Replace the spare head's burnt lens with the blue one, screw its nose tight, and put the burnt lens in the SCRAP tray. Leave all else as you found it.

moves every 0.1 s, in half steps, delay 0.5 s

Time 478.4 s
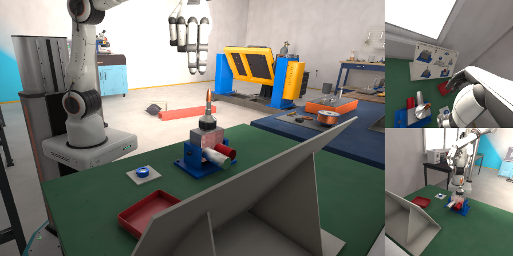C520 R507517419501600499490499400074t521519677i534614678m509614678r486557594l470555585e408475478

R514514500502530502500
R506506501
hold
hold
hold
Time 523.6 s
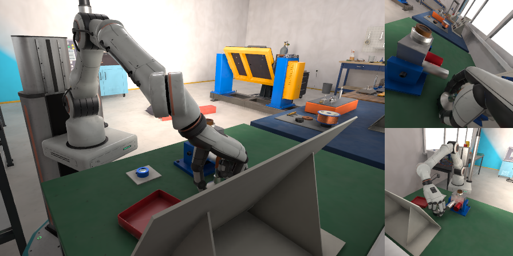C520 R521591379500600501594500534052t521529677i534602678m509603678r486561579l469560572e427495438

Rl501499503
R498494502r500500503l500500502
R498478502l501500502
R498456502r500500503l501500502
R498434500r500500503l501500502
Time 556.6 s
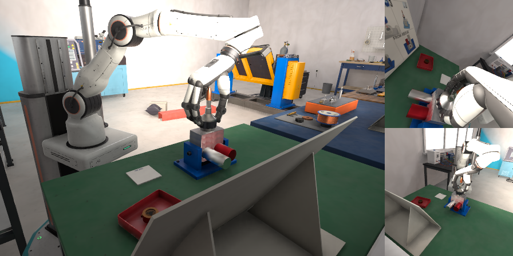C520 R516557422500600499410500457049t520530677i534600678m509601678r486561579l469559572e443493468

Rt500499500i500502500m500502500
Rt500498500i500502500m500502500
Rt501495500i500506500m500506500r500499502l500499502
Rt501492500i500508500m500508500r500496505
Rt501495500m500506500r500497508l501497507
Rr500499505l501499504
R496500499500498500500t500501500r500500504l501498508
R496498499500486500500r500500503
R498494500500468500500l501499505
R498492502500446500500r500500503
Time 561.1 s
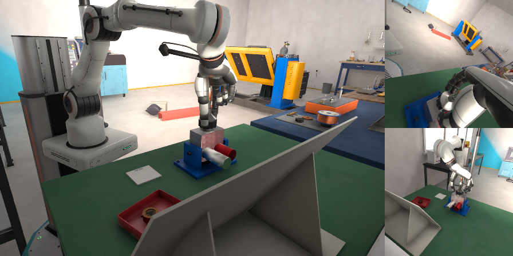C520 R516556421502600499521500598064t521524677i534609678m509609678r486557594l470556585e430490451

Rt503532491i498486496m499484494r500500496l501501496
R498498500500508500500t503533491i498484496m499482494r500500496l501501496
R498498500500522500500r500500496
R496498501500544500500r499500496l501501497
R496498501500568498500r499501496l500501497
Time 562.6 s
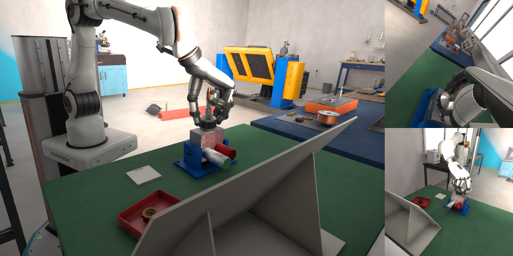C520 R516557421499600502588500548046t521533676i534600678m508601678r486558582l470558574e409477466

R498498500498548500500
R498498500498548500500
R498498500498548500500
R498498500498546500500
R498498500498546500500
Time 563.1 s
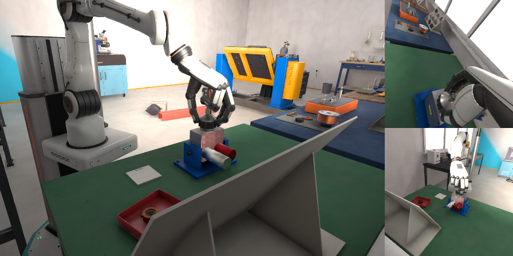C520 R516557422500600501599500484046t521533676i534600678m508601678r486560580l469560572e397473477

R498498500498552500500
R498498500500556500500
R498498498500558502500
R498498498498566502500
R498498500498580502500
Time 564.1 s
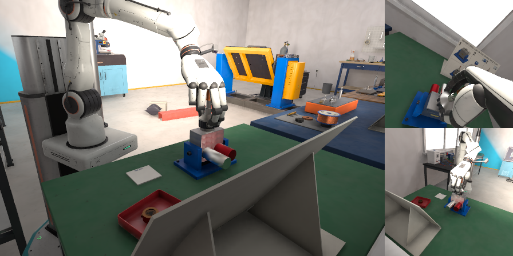C520 R516557422501600500540500408046t522532676i534600678m508600678r486561579l469560572e399473479

R498498498503580504500
R496498499502574502500
R496496499502570502500
R496498499502548502500
hold
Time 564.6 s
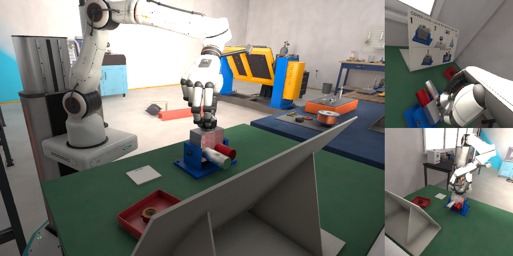C520 R516557422502600499455500411046t522532676i534600678m508600678r486561579l469560572e424480475

R496498499502504500500
hold
Rt502529492i498486497m500485495
Rt501513497i499494499m500493498
Rt500499500i500501500m500500501
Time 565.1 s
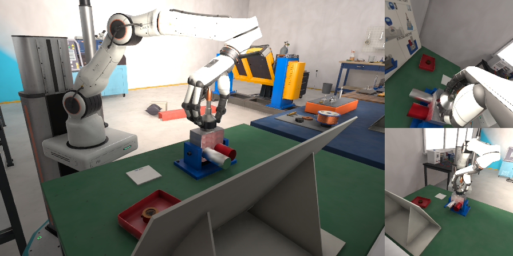C520 R516557422500600499411499454046t521532676i534600678m508600678r486561579l469560572e443492468

Rm500501500
Rt500499500i500502500m500502500
Rt500499500i500502500m500503500
Rt500497500i500504500m500504500
Rt500492500i500508500m500509500r500498506l501498505
Rt500493500m501507499r500498505l500498504
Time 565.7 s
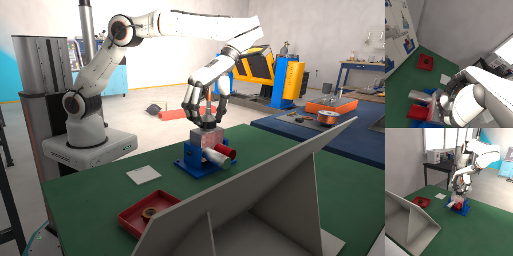C520 R516557421500600499409500458048t521530676i534600678m508600678r486561579l469560572e443493468

Rt500496500r500497509l501497508
Rt501500500r500500506l500499505
Rt500501500r500500505l500500504
Rr500500503l501500502
R498498500500488500500r500500503l501500502
R498498500500472500500l501500502
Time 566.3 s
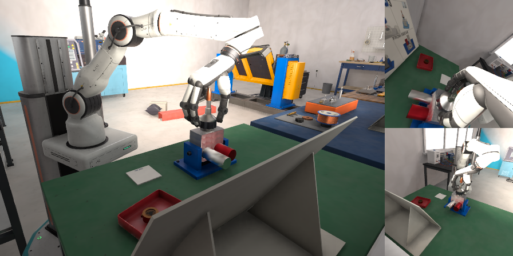C520 R516557421500600499409500458065t521522677i534609678m508610678r486559584l469558576e444493468

R496496501500452500500r500499502l500500502
R496496501500434500500
R498496502500422498500r500499501l501499501
R498496500500414498500r500499501l501499501
R498496500500410498500
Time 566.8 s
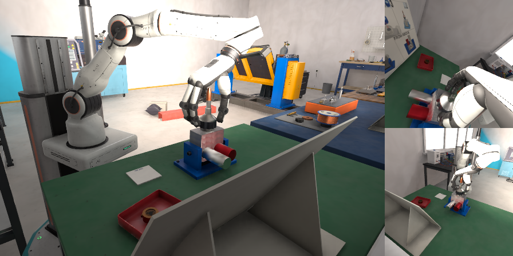C520 R516557421500600499411499455066t521522677i534610678m509611678r486558591l469556582e443492468

R496494503500408498500
R496494503499406496500
R496494501499406496500
R496496501499412496500
R496496501499418494500
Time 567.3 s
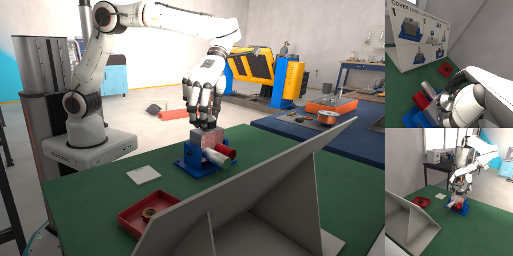C520 R516557421499600500447500415066t521522677i534610678m509611678r486558593l470556584e426481475

R496496501499432494500
R496496499499446496500
R498496498499450496500
R498496498501450496500
R498496498502452498500
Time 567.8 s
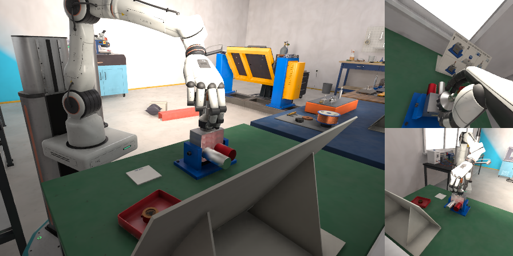C520 R516557422498600501538501408066t521522677i534610678m509611678r486557594l470555584e402474479

R498498498502454498500
R498498498502454498500
R498498498502454498500
R498498498502452498500
R498498500502448500500
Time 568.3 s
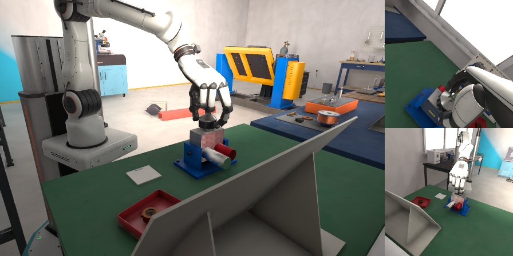C520 R515557422499600500582501442066t521522677i534610678m509611678r486557594l470555584e394473480

R500498500502444500500
R500498500502444498500
R498498498502438500500
R498498498502430502500
R500498500502424502500
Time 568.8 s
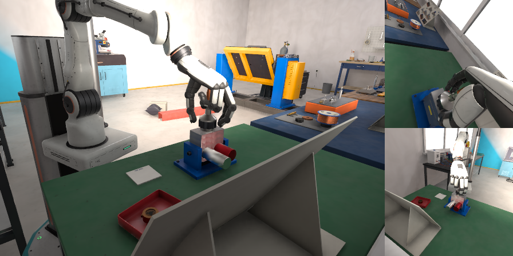C520 R515557421500600500599500483066t521522677i534610678m509611678r486557594l470555584e397473477

R500500500502416502500
R500500500504410501500
R500500498504412503500
R498500500503418504500
R498500502503430504500t500501500i499499500m500499500
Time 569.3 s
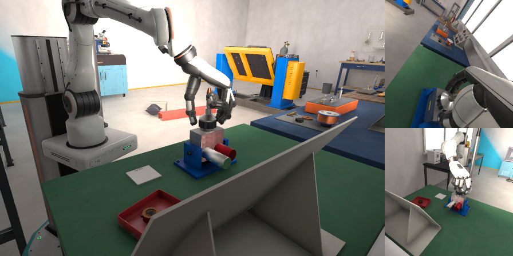C520 R515557421500600499594500534066t521522677i534610678m509611678r486557594l470555584e407476468

R500498502503462504500t500507500i499493500m500494500
Rt500512500i500488500m500488500
Rt500512500i500488500m500488500
Rt500511500i500489500m500488500
Rt501507498i499497499m500498499r500500499
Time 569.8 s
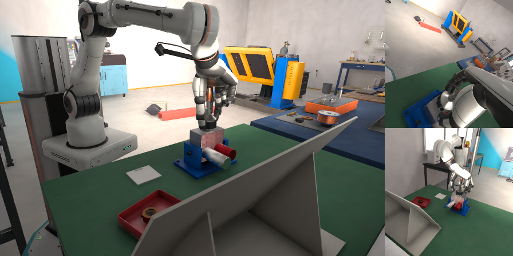C520 R516557421501600499541500591066t521522677i534610678m509611678r486557594l470555584e427487453

Rt502519496i498492498m499494497r500500496l500501497
Rt503531491i498487496m499488495l501500496
Rt503532491i498485496m499487495r500500496l501501496
R498498500500510500500t503533491i498482496m500484495r500500496l501501496
R498500500500526500500r500500496
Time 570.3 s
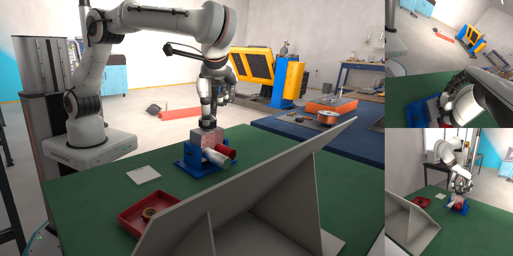C520 R516557422500600500518500598049t521530677i534600679m509601679r486557594l470555584e432491450

R496500501500550500500r500501496l500501497
R496500501500572498500r500501496l500501497
R496500501498584498500
R496500501498588498500r500501496l500501497
R496498501497588496500
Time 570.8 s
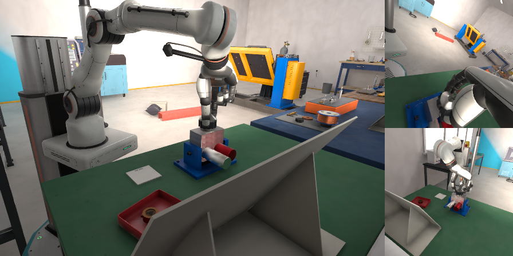C520 R516557421500600500519500598047t521532676i534601678m508601677r486557589l470556580e432491450

R496498501497580496500r499501497l500501497
R496498501497574496500
R496498501497570496500r499502498
R496498501496562499500
R498498500496552499500
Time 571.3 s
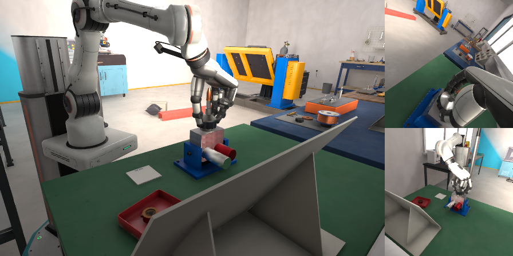C520 R516557421498600501576501565047t521532676i534600678m509600677r486558583l470558575e416480460

R496500501496550499500
R496500501498548500500
R498498500498548500500
R498500500498546500500
R496500501498546500500
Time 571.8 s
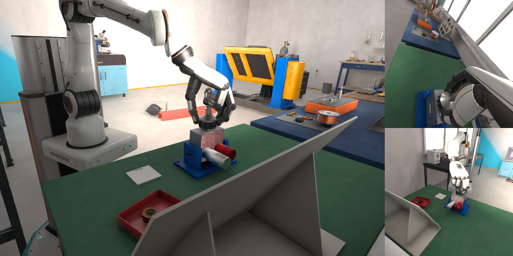C520 R516557422500600502600500502046t521532676i534600678m509601678r485560580l469559572e400474474

R498498500498546500500
R498500500498546502500
R498500500498550502500
R498498500498556502500
R498498500498558502500
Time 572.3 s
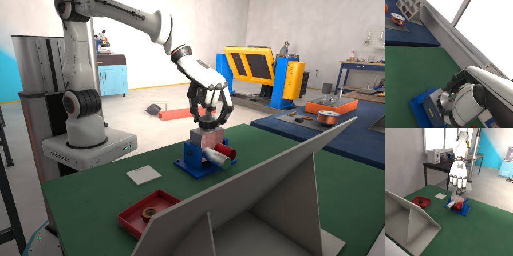C520 R516557422500600501592500461046t521532676i534600678m509600678r485560580l469559572e394473480

R498498498500566502500
R498498498500580502500
R498498498500592502500
R498498500500594502500
R498498498500594502500
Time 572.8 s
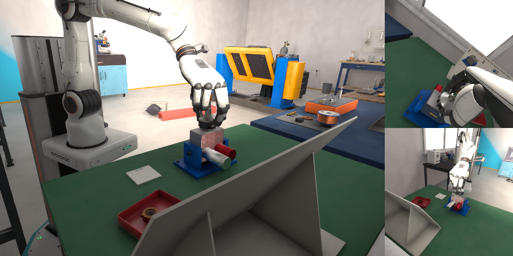C520 R516557422501600500561500421046t521532676i534600678m509600678r485560580l469559572e395473480

R498498498501592504500
R498498498503588504500
R498498498502582502500
R496498499502574502500
R496498499502570502500
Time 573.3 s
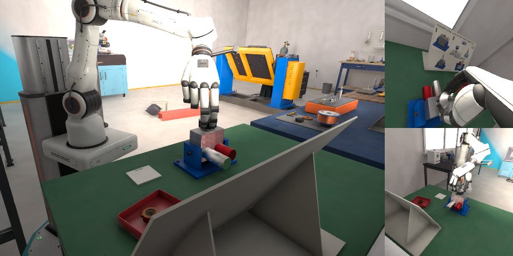C520 R516557422502600500489500401047t522532677i534600678m509600678r485560580l469559572e413476477

R498498498504548501500
R498498498504520501500
R496498499
hold
Rt502530492i498484496m500487496r500501500
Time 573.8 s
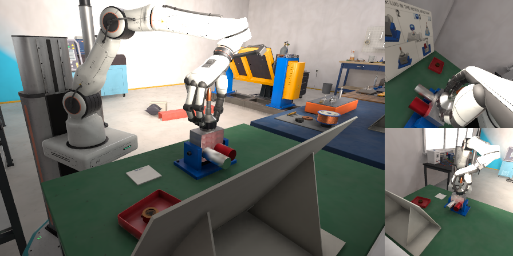C520 R516557422501600498421500439046t522532677i534600678m509600678r485560580l469559572e437488471

Rt501514497i499493498m500494498
Rt500499500i500501500m500501500r500499500
Rt500499500r500499500
Rt500499500i500502500m500502500
Rt500499500i500502500m500502500
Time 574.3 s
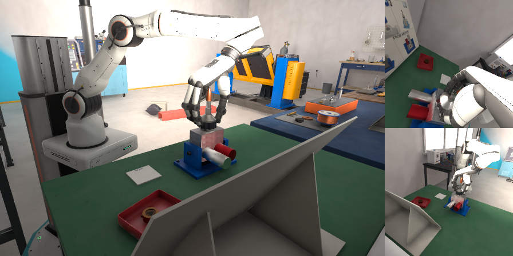C520 R516557422500600500409500458047t521531677i534600678m509600678r486560580l469559572e444493468

Rt500497500i500504500m500504500
Rt500492500i500508500m500508500r500500505l501498505
Rt500493500r500499505l500498505
Rt500496500r500498510l501497508
Rt500500499i499501500
Rt500501500r500499506l500500504
Rr500500503l501500502
R498498500500490500500r500500503l501500503
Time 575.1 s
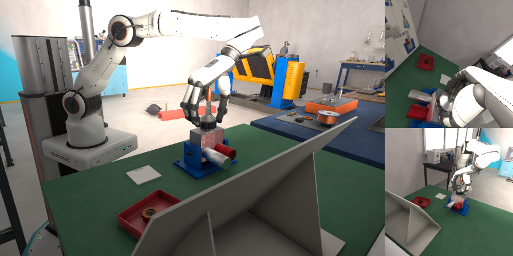C520 R516557421500600500409500458058t521526677i534606678m509606678r486559581l469559573e444493468

R498498500500474500500l501500502
R496498501500452498500l500500502
R496498501500432498500
R498496502500420498500
R498494500498416498500
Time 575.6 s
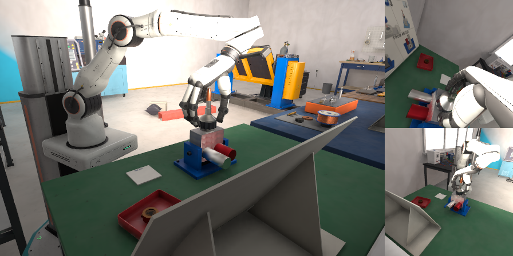C520 R516557421500600500410500457066t521522677i533610678m509610678r486557592l469556582e444493468

R496494501498410498500
R496496503500408498500
R496496503499406496500
R496496501499406496500
R496494501499410496500
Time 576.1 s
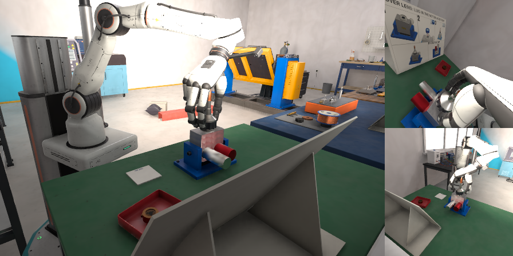C520 R516557421499600501447500415066t521522677i533610678m509610678r486557594l469556584e431484473

R498494500499418496500
R496494501499432496500
R496496499499444496500
R498498498501450496500
R498496498501452496500
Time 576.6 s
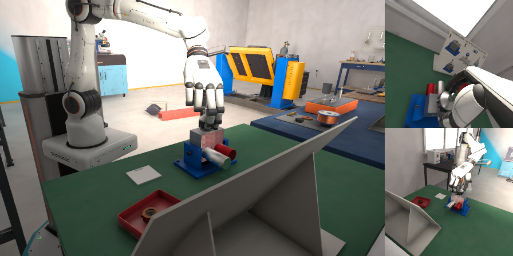C520 R515558422498600501531501405066t521522677i533610678m509610678r486557594l469556584e405474478

R496496499499452496500
R498496498500454498500
R498498498502454498500
R498498498502454498500
R498498498502452500500
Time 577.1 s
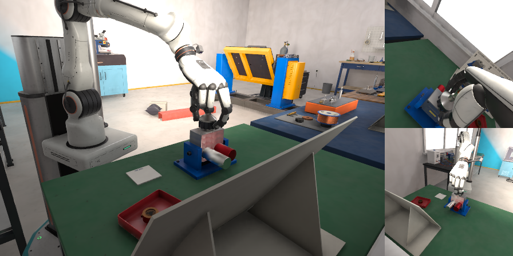C520 R516557422499600500579501438066t521522677i533610678m509610678r486557594l469556584e395473480

R498498498502448500500
R500498498502446500500
R500498498502444498500
R498498500502438500500
R498498500502430500500
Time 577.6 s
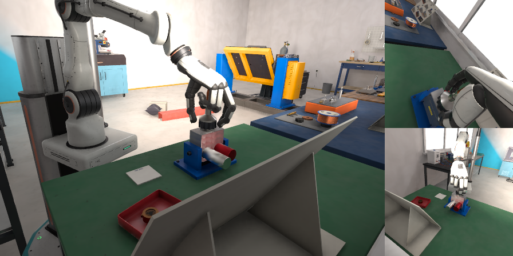C520 R515557422500600499597500474066t521522677i533610678m509610678r486557594l469556584e395473479

R500498500504422501500
R500500498504416501500
R500500498502412502500
R498500500503414504500
R498500500503416504500
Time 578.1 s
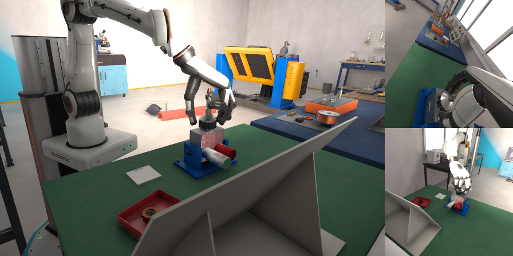C520 R515557422500600499595500532066t521522677i533610678m509610678r486557594l469556584e404475471

R500500500503426504500t500504500i500496500m500497500
R500498502503458504500t500509500i500491500m500491500
R500500502503486506500t500512500i500488500m500488500
Rt500511500i500487500m500488500
R498500500500500502500t500499500i500499500m500501500
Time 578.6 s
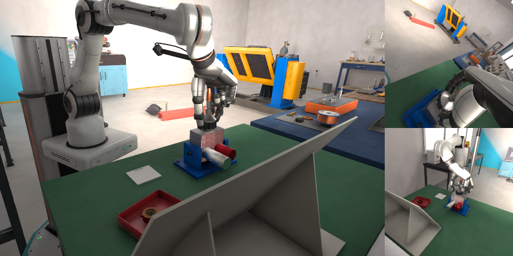C520 R515557421501600499550500587066t521523677i533610678m509610678r486557594l469556584e422484456

Rt501512497i499494498m500496498r500500498l501500498
Rt502525494i499489497m500491496r500500496l501501496
Rt503533491i498484496m500486495r500500496
R496498501500504500500t503531492r500500496l501501496
R496498501500518500500t503532491i498482495m499484495r500500496l501501497
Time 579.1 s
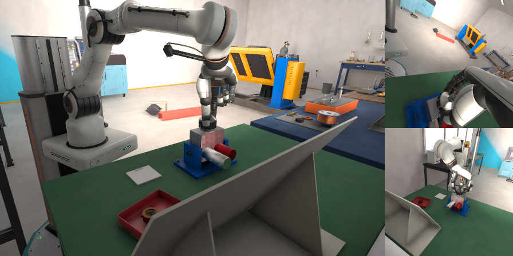C520 R516557421500600500517500598049t521530677i534601679m509601678r486557594l469556584e432491450

R496498501500534500500i498482496r500500496l501501497
R496498501500558500500r500501496l500501497
R498498500500578498500
R496498501497588496500r500501496l500501497
R496498501497588496500
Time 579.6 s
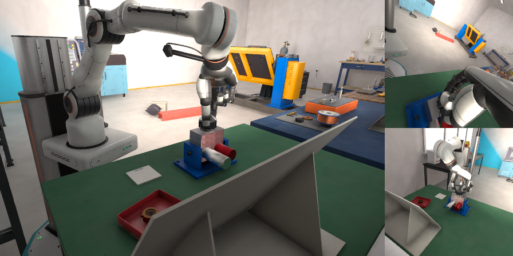C520 R516557421500600500520500598047t521532676i534601678m509601677r486557589l470557580e432491450

R496498501497586496500t504532492r499501497l500501497
R496498501497578496500
R496498501497572496500r499502498
R496498501498566498500
R498498500496560499500
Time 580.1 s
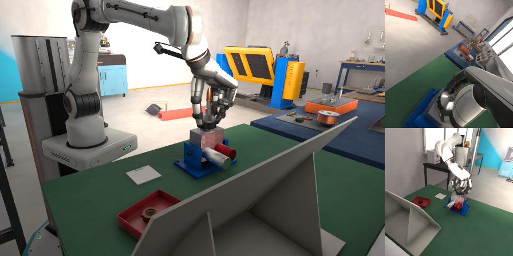C520 R516557421498600501575501566047t521532676i534601678m508600677r486558583l470558575e418481458

R498498500496552499500r500502499
R496498501498548498500
R496498501498548498500
R498498500498548500500
R498498500498546500500
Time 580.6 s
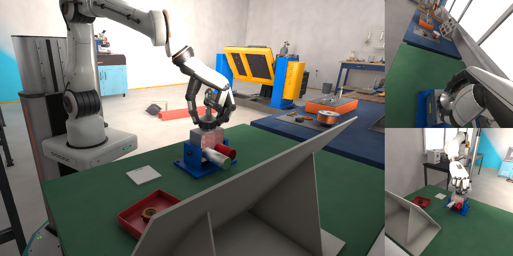C520 R516557421499600502600501509047t521532676i534601678m508600677r486559580l469559573e402474473

R498498500498546500500
R498498500498546500500
R498498500498548500500
R498498500498554500500
R498498500498556502500
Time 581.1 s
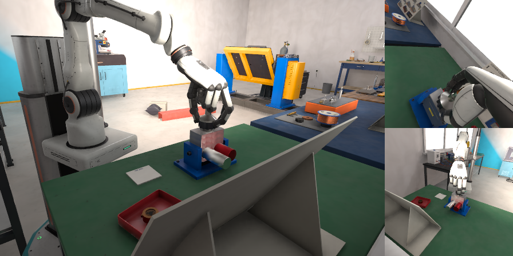C520 R516557422500600501591501458047t521532676i534601678m508600677r486561580l469559573e395473479

R498498500498558502500
R498498500500572502500
R498498498500586502500
R498498498498592502500
R498498498500594502500t502532491i498481495m500486496
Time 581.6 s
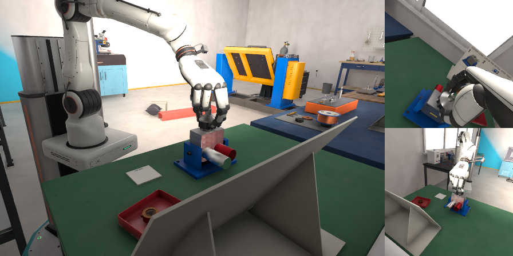C520 R516557422501600501562500421047t522532676i534601678m508600677r486561580l469559573e395473480

R498498498500592502500
R498498498501590504500
R498498498503586504500
R498498498502580502500
R496498499502574502500
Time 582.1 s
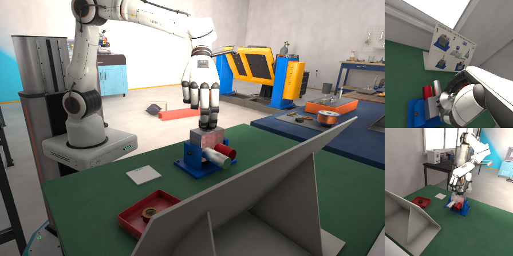C520 R516557422501600500490500400047t522532677i534601678m508599677r486561580l469559573e410475478

R498498498502564502500
R498498498502536502500
hold
R496498499502500500500
hold
